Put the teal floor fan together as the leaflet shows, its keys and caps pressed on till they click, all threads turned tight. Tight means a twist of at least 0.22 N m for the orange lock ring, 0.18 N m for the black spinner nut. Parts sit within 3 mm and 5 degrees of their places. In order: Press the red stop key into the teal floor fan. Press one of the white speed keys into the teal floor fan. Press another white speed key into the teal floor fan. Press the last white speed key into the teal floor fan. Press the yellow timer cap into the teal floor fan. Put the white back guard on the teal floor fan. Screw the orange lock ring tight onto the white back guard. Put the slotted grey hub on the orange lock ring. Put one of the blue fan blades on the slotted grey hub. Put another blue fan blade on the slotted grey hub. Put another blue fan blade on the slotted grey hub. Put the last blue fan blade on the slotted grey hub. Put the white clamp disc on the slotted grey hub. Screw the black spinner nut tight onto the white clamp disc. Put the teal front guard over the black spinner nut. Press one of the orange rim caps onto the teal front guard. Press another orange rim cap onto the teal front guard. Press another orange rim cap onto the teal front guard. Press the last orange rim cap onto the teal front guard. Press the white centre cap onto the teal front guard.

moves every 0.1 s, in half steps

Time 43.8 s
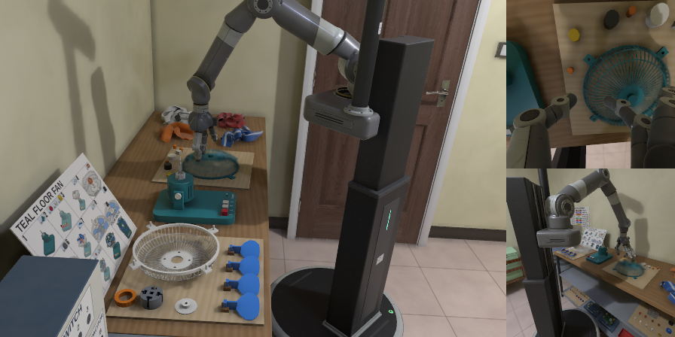C525 R456673655500600503508497600048t500463676i530621660m500534678r470623659e511525627

R441506603501436501500
R442512604501436501500
R443518602501436501500
R443522602500436503500
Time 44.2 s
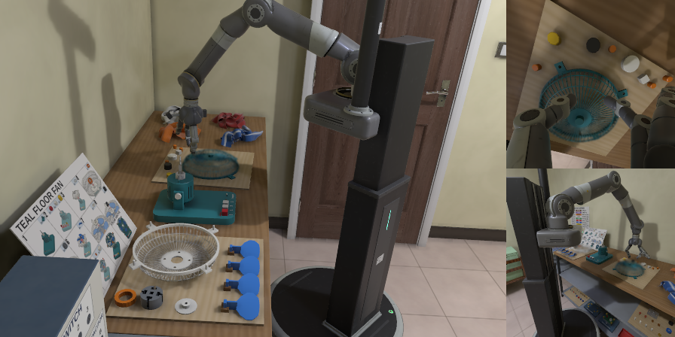C525 R443675678499600504459496591048t500463676i530621660m500534678r470623659e507536647

R442526601500436503500
R445528598502438504500
R451526585502444504500
R460522572501454501500
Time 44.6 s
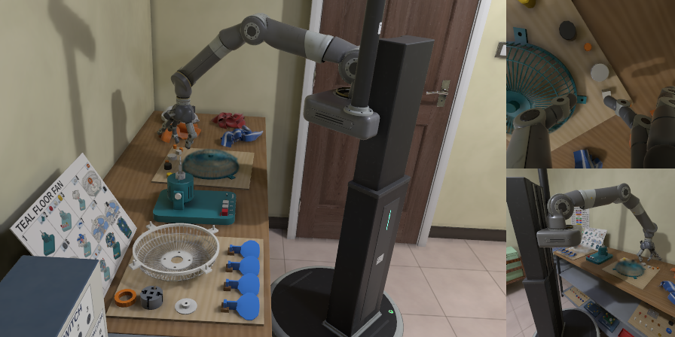C525 R431681700496600502422495562048t500463676i530621660m500534678r470623659e507555664

R470516551501466501500
R481512534500478503500
R488506516502490504500
R496502504
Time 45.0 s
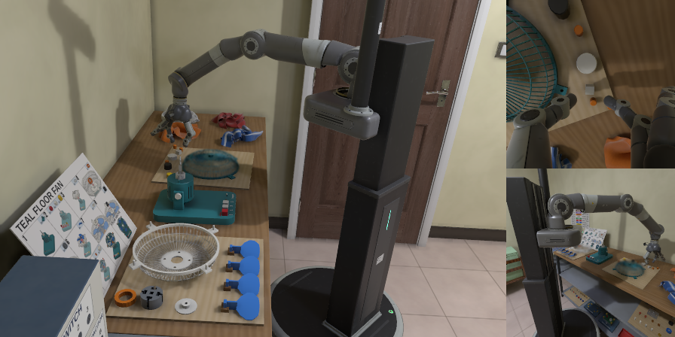C525 R426684709495600502411495546048t500463676i530621660m500534678r470623659e508567669

hold
R501500499500500500500
R500500500
hold
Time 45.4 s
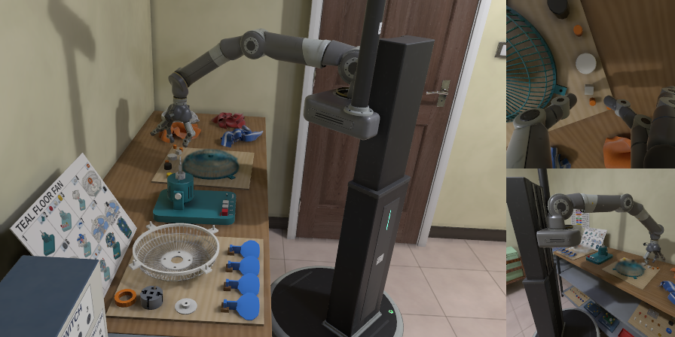C525 R426684708495600502411494546048t500463676i530621660m500534678r470623659e508567669

hold
R500520497500504500500t500504500i500504497m500495499
R500538497500506500500t500512500m500487499
R501542499500504500500
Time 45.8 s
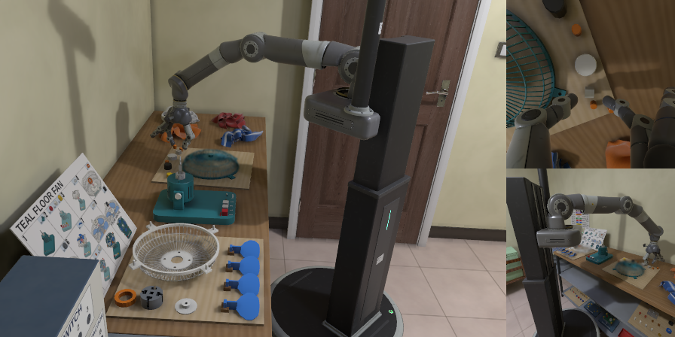C525 R426688708495600502412495548039t500467676i530623658m500529678r470623659e507571669

R500534500500502500500t500512500m500488500
R500524500t500508500m500494500
R500514500t500504499i500499501m500494498r500501499
R499506501t500502500i500500499m500498500r500502498
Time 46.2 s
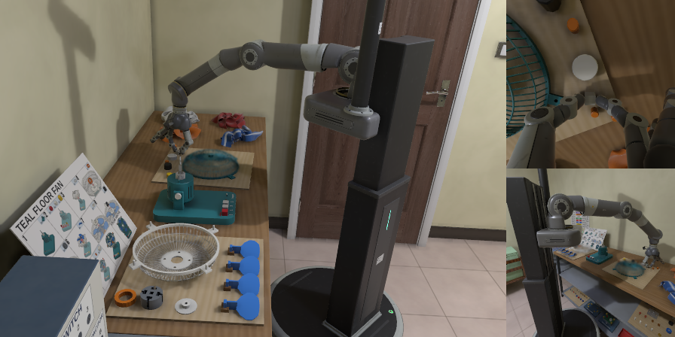C525 R426694708495600502413495549018t500478676i530624657m500519677r470623659e507577669

Rt500503499i500499501m500495499r500501499
R501502501t500509497i500494505m500487496r500498501
Rt500514495i500493506m500479491r500494505
Rt500514495i500492506m500479491r500492506
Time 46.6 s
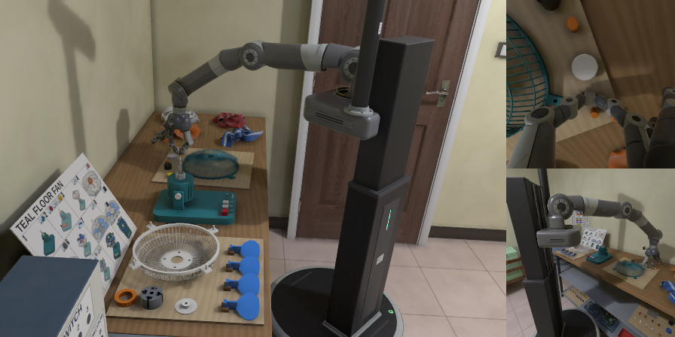C525 R426694708495600502413495549015t500479675i530620661m500517677r470617663e507577669

Rt500514495i500492506m500479491r500494505
Ri500492506r500496503
Ri500492505r500498501
Ri500492505r500498501
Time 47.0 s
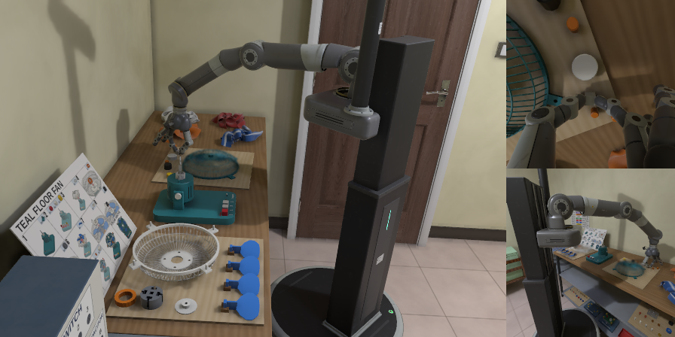C525 R426694708495600502413495549014t500480675i530610668m500517677r470610669e507577669

Ri500492505
R500500500i500492505r500496502
R500488500i500492504r500495503
R501474499500498500500r500494503
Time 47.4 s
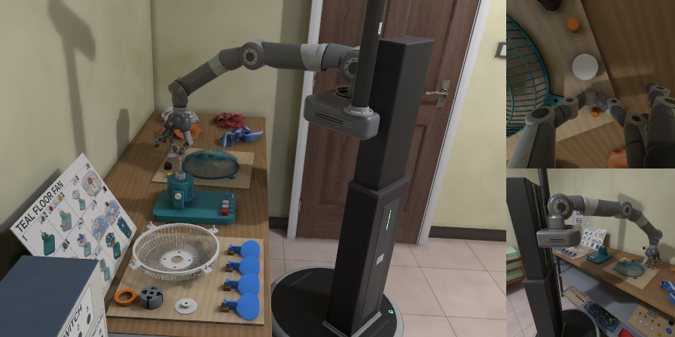C525 R426693708495600502413495549014t500479675i530600674m500517677r470605671e507576669

R505454488500490500500i500496502r500495503
R514444475500478500500i500497501r500496502
R526446453500456500500i500497501r500496502
R539458433500436500500
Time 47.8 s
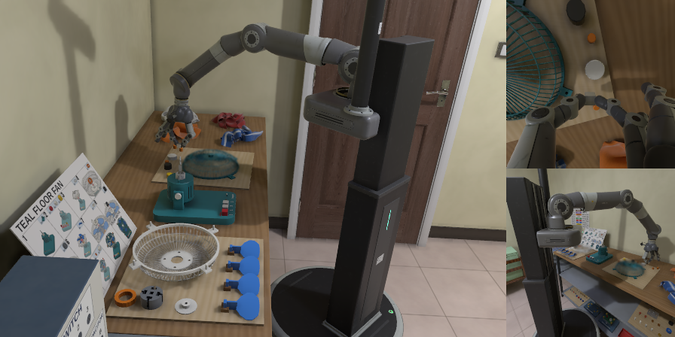C525 R429682702494600502405494531014t500480675i530595676m500517677r470600674e508558668

R544466418500426500500
R546470412500420497500r500498501
R547474411500418497500
R549476409499418499500
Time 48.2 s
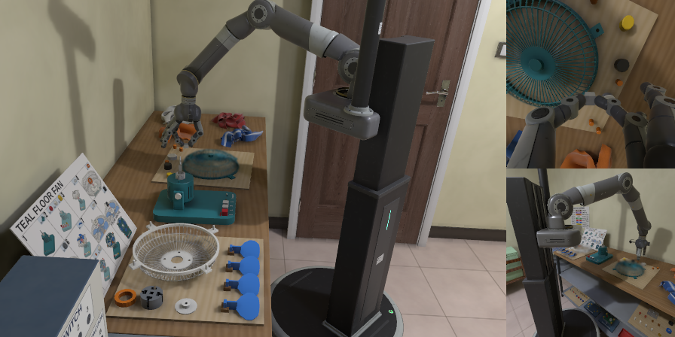C525 R439675683494600499404494472014t500480675i530594676m500517677r470598675e513538666

R550476411499418499500
R549476412500418497500
R547478411500418497500
R546482410500418497500
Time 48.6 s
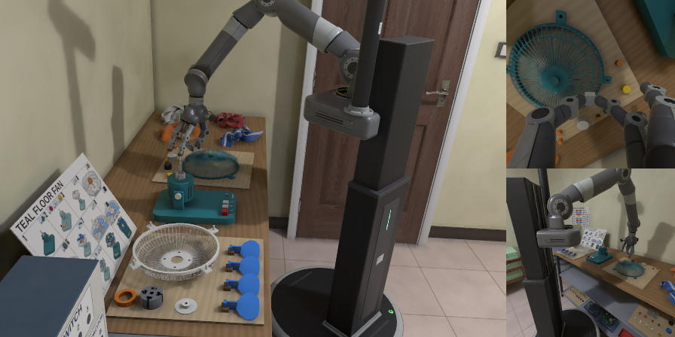C525 R450670663496600496441494420014t500480675i530594676m500517677r470597676e518527664

R547488411499416499500
R547494411499418499500
R547502411500418500500
R547510408500418500500
